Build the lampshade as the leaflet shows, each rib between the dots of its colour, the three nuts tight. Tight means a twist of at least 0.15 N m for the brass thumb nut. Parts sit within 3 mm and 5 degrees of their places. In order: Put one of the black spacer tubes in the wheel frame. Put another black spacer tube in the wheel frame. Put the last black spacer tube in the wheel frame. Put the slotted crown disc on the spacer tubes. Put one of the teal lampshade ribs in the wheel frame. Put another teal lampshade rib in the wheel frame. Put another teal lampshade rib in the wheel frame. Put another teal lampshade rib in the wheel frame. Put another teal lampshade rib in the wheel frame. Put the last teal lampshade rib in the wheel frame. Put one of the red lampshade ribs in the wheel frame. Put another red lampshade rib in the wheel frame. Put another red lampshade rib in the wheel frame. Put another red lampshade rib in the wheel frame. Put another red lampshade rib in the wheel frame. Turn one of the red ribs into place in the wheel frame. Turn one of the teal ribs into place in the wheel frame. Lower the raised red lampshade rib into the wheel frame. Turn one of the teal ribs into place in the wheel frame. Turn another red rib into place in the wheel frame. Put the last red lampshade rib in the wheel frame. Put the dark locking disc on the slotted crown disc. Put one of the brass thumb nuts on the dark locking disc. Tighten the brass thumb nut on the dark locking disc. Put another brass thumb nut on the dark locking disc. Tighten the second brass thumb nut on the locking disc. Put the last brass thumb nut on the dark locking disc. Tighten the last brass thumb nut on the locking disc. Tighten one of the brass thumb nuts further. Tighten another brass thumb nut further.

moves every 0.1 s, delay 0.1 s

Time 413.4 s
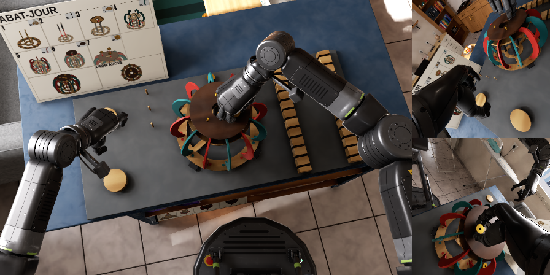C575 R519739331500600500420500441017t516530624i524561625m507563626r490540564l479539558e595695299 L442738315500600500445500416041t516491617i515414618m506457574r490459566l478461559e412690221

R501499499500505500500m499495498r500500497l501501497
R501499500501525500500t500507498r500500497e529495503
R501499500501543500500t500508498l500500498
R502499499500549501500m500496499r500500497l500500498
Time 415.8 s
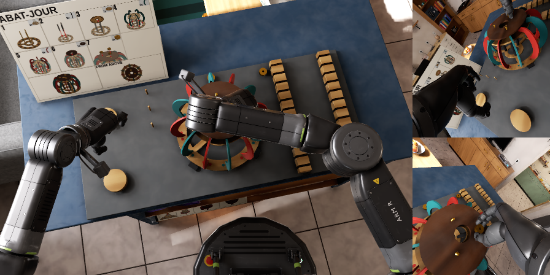C575 R519739331500600500584500555019t515529625i524562626m506564626r490542558l478541552e574689293 L442738315500600500445500416041t516491617i515414618m506457574r490459566l478461559e412690221

R501500499500456500500t500498500i500502500m500502500
R502500499500447500500t500497500i500502500m500502500
R502500498500445500500t499494500i500507500m500505500r500499502l500499501
R501500499500445500500l501498503e548505508
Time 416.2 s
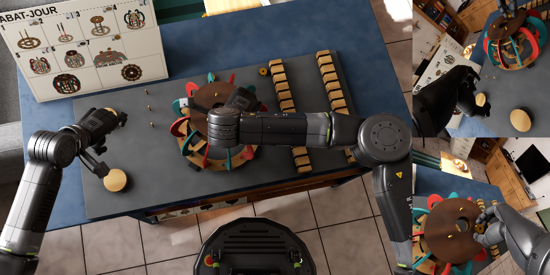C575 R519739331500600500530500595025t515526625i524565626m506567626r490541558l478541553e591685298 L442738315500600500445500416041t516491617i515414618m506457574r490459566l478461559e412691221

R501500499500445500500t499495499i500505499r500497504l501498503
R501500500500445500500m500500499l501498503
R501500500500446500500r500500502l500500502
R501499499500449501500i500501500r500501504l500501504
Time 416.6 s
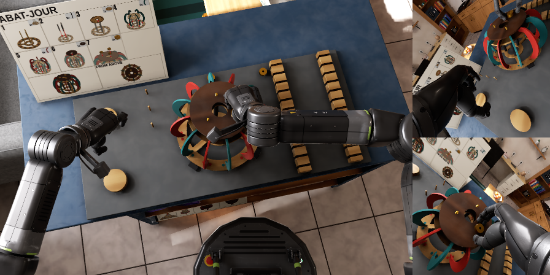C575 R520739331501600500453500589033t514522624i524570625m506569625r490539562l479538556e610689299 L442738315500600500445500416041t516491617i515414618m506457574r490459566l478461559e412690221

R501499499500453501500t501505500i499499500m500498500l500501502e523506498
R501499500500455501500t501508499i499497500m500497499r500501499l500501499e512501499
R500499501500456501500r500500497
R500498501500461501500r500500497l501500497
